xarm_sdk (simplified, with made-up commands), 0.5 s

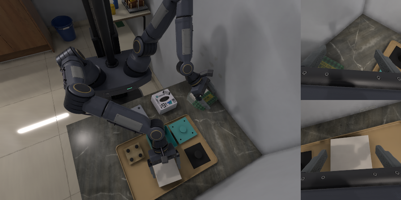R 699 96 78, 64 5 -76, -2 -100 -8, 110. L 464 433 169, 61 54 -58, 67 -75 0, 110. Base. Camera 728 -28 818, -47 21 -86, 33 94 5
right.set_servo_cartesian([699.1, 95.7, 78.5, -174.1, -39.8, -4.9])
right.set_gripper_position(850)
left.set_servo_cartesian([464.3, 432.6, 168.7, -179.9, -54.9, 41.7])
left.set_gripper_position(850)
base.move(0.0, 0.0, 0.0)

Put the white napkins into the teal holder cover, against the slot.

right.set_servo_cartesian([698.1, 98.1, 53.4, -174.2, -39.7, -5.3])
left.set_servo_cartesian([464.2, 432.6, 168.5, -179.9, -54.8, 41.7])
base.move(0.1, 0.0, 0.0)
